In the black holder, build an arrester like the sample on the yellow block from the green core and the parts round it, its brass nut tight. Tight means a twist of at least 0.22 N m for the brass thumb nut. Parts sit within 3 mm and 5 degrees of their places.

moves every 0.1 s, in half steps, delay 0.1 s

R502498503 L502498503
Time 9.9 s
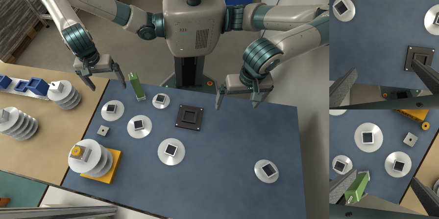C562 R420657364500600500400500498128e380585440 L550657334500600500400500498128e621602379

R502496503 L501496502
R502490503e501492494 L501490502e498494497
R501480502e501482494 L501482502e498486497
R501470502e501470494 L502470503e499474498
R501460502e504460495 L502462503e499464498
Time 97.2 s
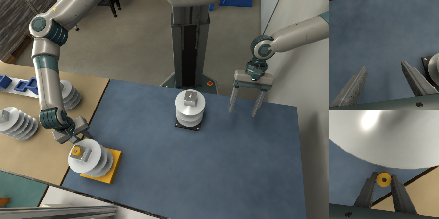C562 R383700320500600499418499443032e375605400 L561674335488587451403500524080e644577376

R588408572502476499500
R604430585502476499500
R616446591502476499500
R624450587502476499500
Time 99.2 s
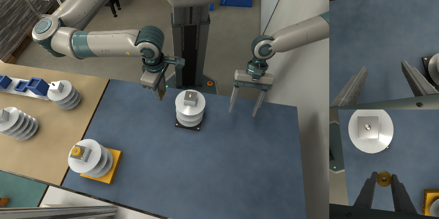C562 R481653350500600500463500407032e397592374 L561674335488587451403500524080e644577376

R642510514500480500500
R623514511500484500500
R597514510499486498500
R566508509
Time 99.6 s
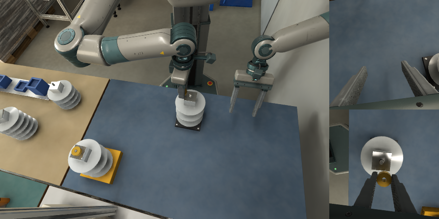C562 R502654351499600500473500404032e417594363 L561674334488587451403500524080e644577376

R536504506
hold
hold
hold
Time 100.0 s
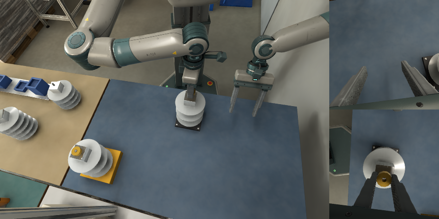C562 R509655352500600500476500403032e425596360 L561674335488587451403500524080e644577376

hold
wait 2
R495498504
hold
R495500504
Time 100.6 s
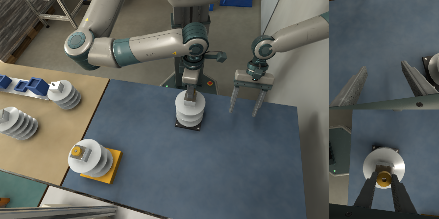C562 R509655352500600500476500403032e425596360 L561674335488587451403500524080e644577377

hold
hold
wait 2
R498504501
R498510501501500502500
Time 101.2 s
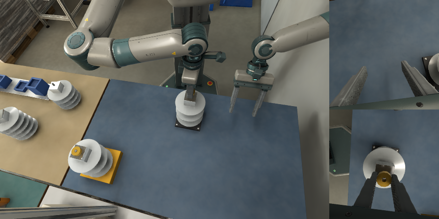C562 R508655352500600500476500403032e424596360 L561674335488587451403500524080e644577377

R498516501
R500518503e500502500
R500518503e498506501
R500516503
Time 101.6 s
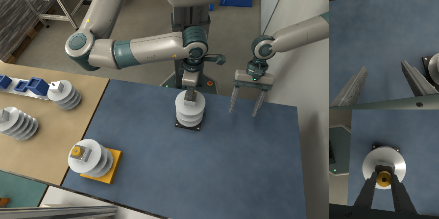C562 R508658352499600500476500403032e425597360 L561674335488587451403500524080e644577377

R500512503
hold
hold
hold
R498502504500506500500
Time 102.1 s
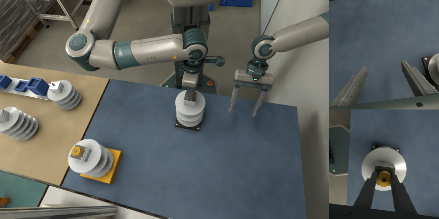C562 R508660352499600500475500403032e425597360 L561674335488586451403500524080e644577377

R498500504500520500500
R498500504500542500500
R498500504500568500500
R498500504500590500500
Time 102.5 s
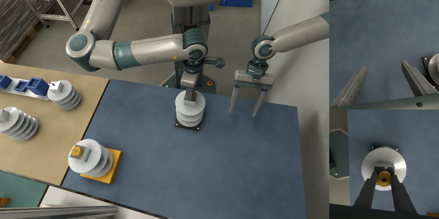C562 R508660352499600500464500407032e425598360 L561674334488587451403500524080e644577377

R500500503500602500500
R500500503500608500500
R500500503500608500500
R500500503500608500500
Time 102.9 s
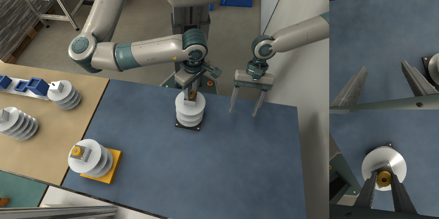C562 R508660352500600500422500437032e425601361 L561674335488587451403500524080e644577377

R498500504500608500500
R498500504498608501500
R498498504498608501500
R500498503498608501500
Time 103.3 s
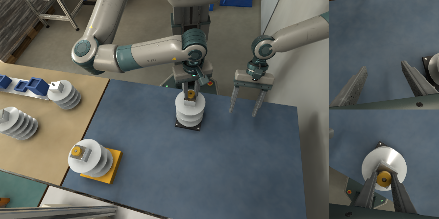C562 R508660352500600500401500489032e425604362 L561674335488587451403500524080e644577377

R500500503498610501500
R500500503500610500500
R500500503500608500500
R500500503500608500500
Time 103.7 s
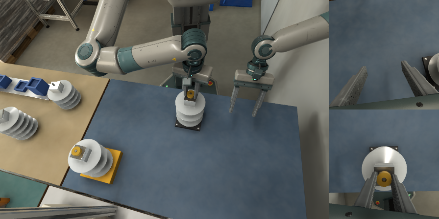C562 R508660352500600500411500546032e426608363 L561674335488587451403500524080e644577377

R498498504500608500500
R498500504500608500500
R498500504501602502500
R500500503501574502500
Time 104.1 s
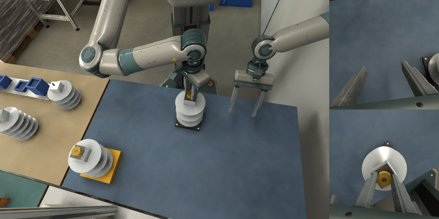C562 R508660352500600500450500587032e427612364 L561674334488587451403500524080e644577377

hold
hold
hold
hold
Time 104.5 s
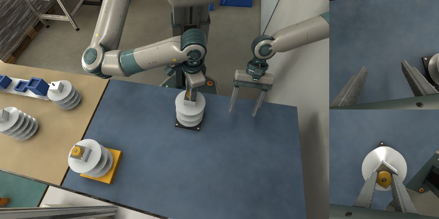C562 R508660352500600500473500596032e428614365 L561674335488586451403500524080e644577377

hold
R498500504501488502512e495478494
R498500504501468502500e489452486
R498500504500432500500e485422479
R498498501500396500500
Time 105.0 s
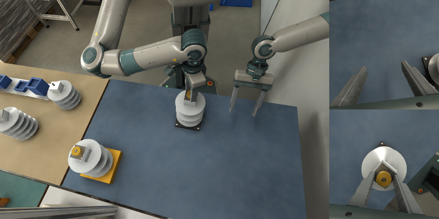C562 R508660352500600500469500595044e427612364 L561674335488587451403500524080e644577377

R498496501500368500500
R498496501502356499500e493458490
R498498501502350499500
R498498501502350499500
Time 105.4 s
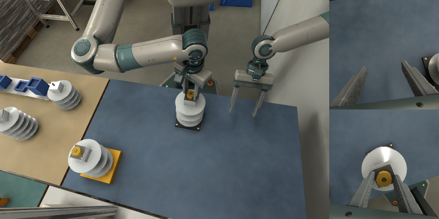C562 R508660352499600500420499560044e425603361 L561674335488587451403500524080e644577377

R498498504500348500500
R498498504500348500500
R498498504500348500500
R498498501502348499500e501470494
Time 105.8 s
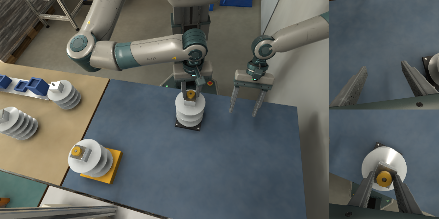C562 R508660352500600500401500485044e425598361 L561674335488587451403500524080e644577377

R498498501502348499500
R498498501500348500500
R498498501500348500500
R500498503500348500500
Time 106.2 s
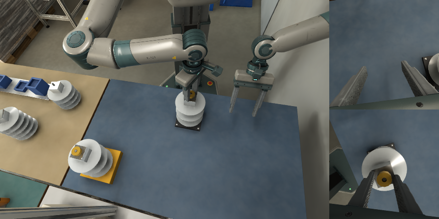C562 R508660352500600501443500418044e424594360 L561674335488587451403500524080e644577377

R500498503500348500500
R500498503500348500500
R500498503500348500500
R500498503502350499500e502476496
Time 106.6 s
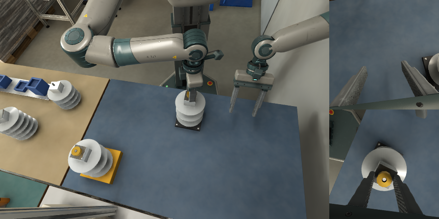C562 R508660352499600500530500404044e424591359 L561674335488587451403500524080e644577377

R500498503502350499500
R498498501502350499500
R498498501499348498500
R497498502500348500500
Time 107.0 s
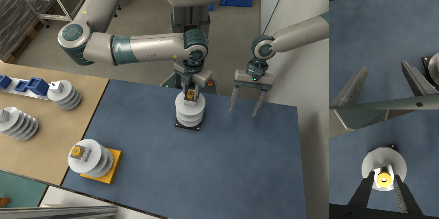C562 R509660352499600500584501446044e425588359 L561674335488587451403500524080e644577376

R497498502500348500500
R498498501502348499500
R500498503502348499500
R500498503502348499500e499482498
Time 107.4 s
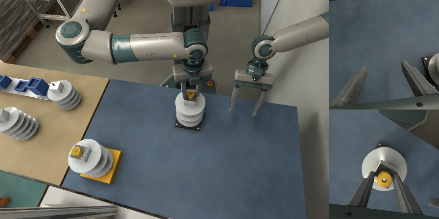C562 R508660352499600500597501523044e425586359 L561674335488587451403500524080e644577377

R500498503502348499500
R500498503500356500500
R498498501500394500500
R498498501499436498500
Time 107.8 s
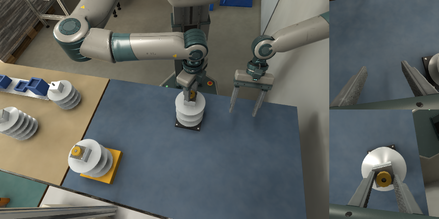C562 R508660352499600501551500586044e425583358 L561674335488587451403500524080e644577377

hold
hold
R500498503500498500500
hold
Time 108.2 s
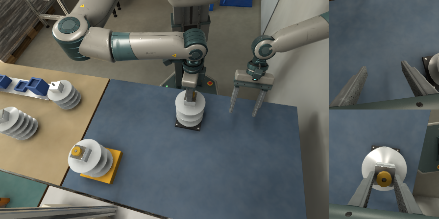C562 R508660352500600500525500597044e424583358 L561674335488587451403500524080e644577377

R500500503500502500460
R500500503500514500460
R498500504500530500467
R498500504500566500500
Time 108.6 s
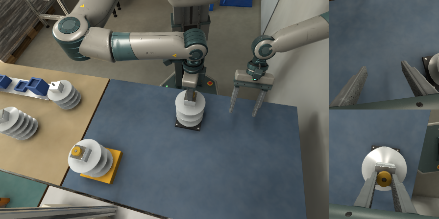C562 R508660352500600500526500597033e425583358 L561674335488587451403500524080e644577377

R498500504500600500500
R498500504500626500500e498510501
R498500504500640500500
R498500504500644500500
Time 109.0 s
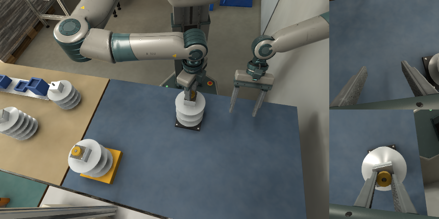C562 R508660352500600500564500577032e424584358 L561674334488587451403500524080e644577377

R498500504500646500500
R498500504500646500500
R498500504500648500500
R498500504498646501500
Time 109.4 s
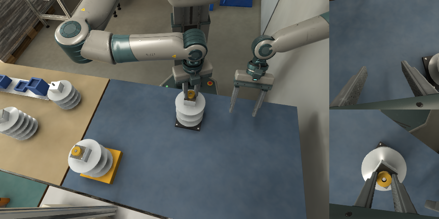C562 R508660352500600500599500511032e424586359 L561674335488587451403500524080e644577377

R500500503501646502500e503514500
R500500503501646502500
R498500501501646502500
R498500504500646503500
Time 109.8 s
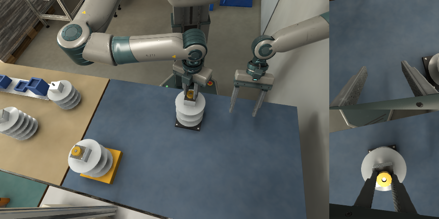C562 R508660352500600500579500438032e424589359 L561674335488587451403500524080e644577377

R498500504500646503500
R498500504501648502500
R498500504500648500500
R498500504500648500500
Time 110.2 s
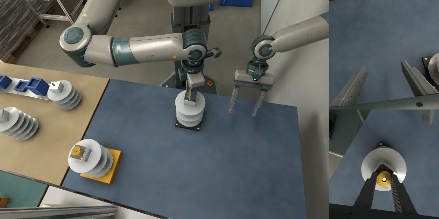C562 R508660352500600500513500401032e424592359 L561674335488587451403500524080e644577377

R498500504500646500500e504516502
R500500503501646502500
R500500503501646502500
R498500504500646500500
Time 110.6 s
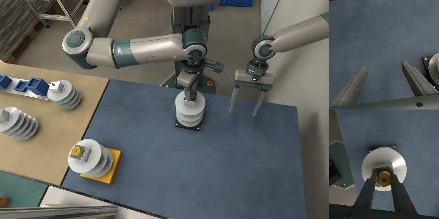C562 R508660352500600500439500421032e424594360 L561674335488587451403500524080e644577377

R498500504500646500500
R498500504500646500500
R498500504500646500500
R498500504500646500500
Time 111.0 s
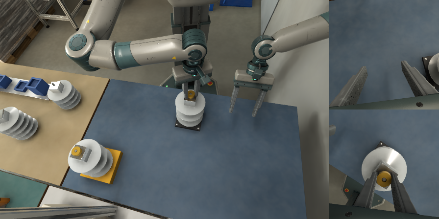C562 R508660352500600500401500486032e424598361 L561674335488587451403500524080e644577377

R500500503500646500500e508524504
R500500503500646500500
R500500503501640502500
R498500504500604500500
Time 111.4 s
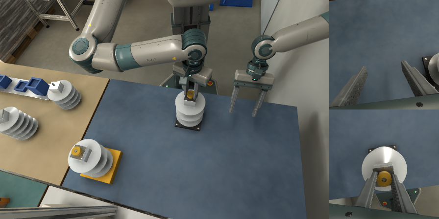C562 R508660352500600500419500559032e425602361 L561674335488587451403500524080e644577377

R498500504500562500500
hold
hold
hold
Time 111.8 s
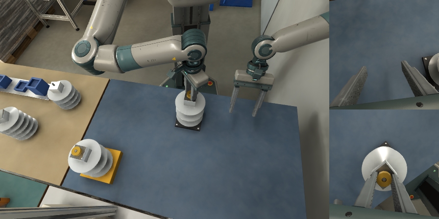C562 R508660352500600500453500588032e425605362 L561674334488587451403500524080e644577377

hold
R500500503501488502512
R500500503501470502500
R500500503501432502500
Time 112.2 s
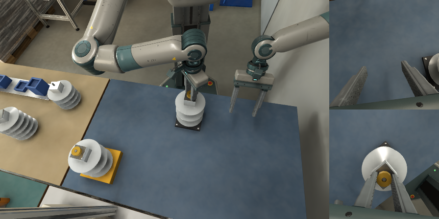C562 R508660352500600500452500588032e425605362 L561674335488587451403500524080e644577377

R498500504500396500500
R498500504500370500500e498472494
R498496501500358500500
R498496501500354500500
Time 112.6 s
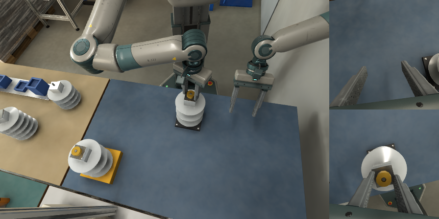C562 R508661352500600500415500552044e425603362 L561674335488587451403500524080e644577376

R498498501502352499500
R498498501500352500500
R498498501500352500500
R500498503500352500500
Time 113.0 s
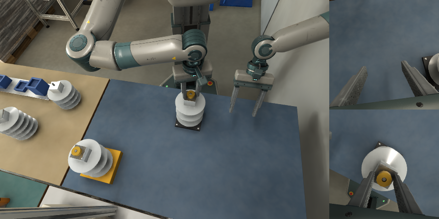C562 R508660352500600500403500477044e424598361 L561674335488587451403500524080e644577376

R500498503500352500500
R500498503500352500500e501474494
R498498501500352500500
R498498501500352500500
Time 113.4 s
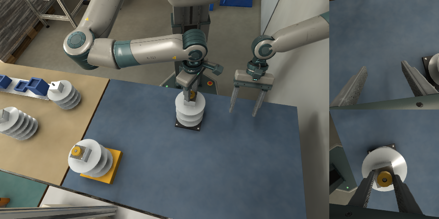C562 R509660352500600500447500415044e424595360 L561674335488587451403500524080e644577376

R498498501500352500500
R500498503500352500500
R500498503500352500500
R500498503500352500500
